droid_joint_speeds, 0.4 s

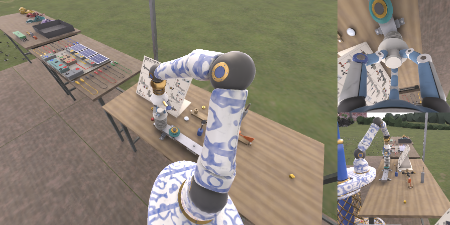R joints 31 31 50 104 -27 58 -48, 498 61 176, 0 1 -100, 21 98 1, 30, tips 0 -24 145, 20 11 146, -19 14 146. Torso joints 585. Base. Head -14 50. Camera 15 133 755, 62 -16 -77, -25 -97 0

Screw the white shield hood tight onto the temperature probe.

[-0.31, -0.14, -0.45, 0.01, 0.29, -0.09, 1.79, 0.89, 0.000, 0.000, 0.000, 0.000, 0.000, 0.000, 0.000, 0.000, 0.000, 0.003, 0.000, 0.000, 0.000, 0.00, 0.00]
